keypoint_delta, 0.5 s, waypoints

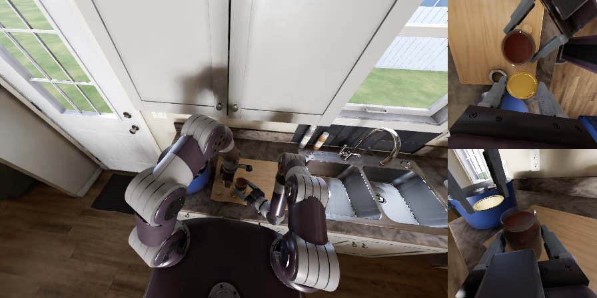R 103 791 356, -59 26 76, 79 0 61, 75. L 28 721 365, -1 100 1, -26 0 -96, 61. Base. Camera 906, 0 78 62, 100 0 0

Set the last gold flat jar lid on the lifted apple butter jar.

R500499500519499515480499484 L512500501509499508495499490
